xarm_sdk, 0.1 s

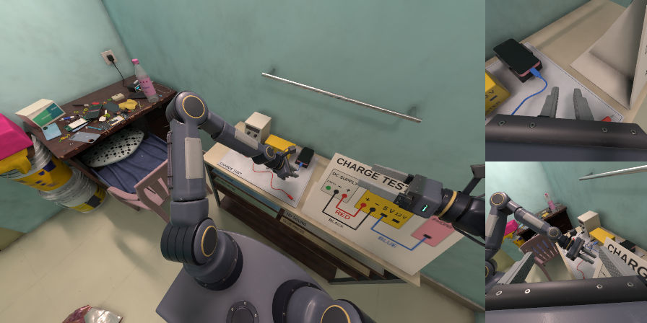R 405 -155 1074, 32 91 -27, 87 -40 -30, 110. L 524 20 807, 42 -62 -67, -84 -54 -2, 24. Base. Camera 38 35 1436, 54 29 -79, 47 -88 0
right.set_servo_cartesian([404.6, -155.4, 1074.2, -132.5, -66.2, 20.3])
right.set_gripper_position(850)
left.set_servo_cartesian([524.5, 20.2, 806.6, -178.3, -48.1, -58.3])
left.set_gripper_position(189)
base.move(0.0, 0.0, 0.0)

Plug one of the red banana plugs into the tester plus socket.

right.set_servo_cartesian([404.7, -155.3, 1074.2, -132.6, -66.2, 20.4])
left.set_servo_cartesian([504.8, 25.2, 803.2, -178.9, -47.9, -72.2])
base.move(0.1, 0.0, 0.0)
